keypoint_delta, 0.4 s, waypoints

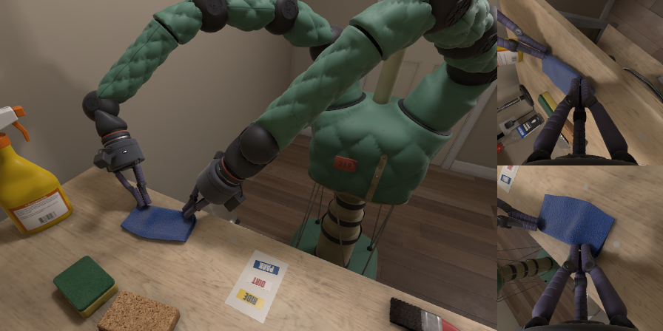R -246 443 458, 41 76 -51, -79 2 -61, 5. L -133 442 424, -64 77 4, 68 54 50, 4. Camera 1352, 0 59 81, 100 -1 0

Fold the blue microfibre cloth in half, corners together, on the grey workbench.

R503507518504501502497501497 L506508517498497497504502502
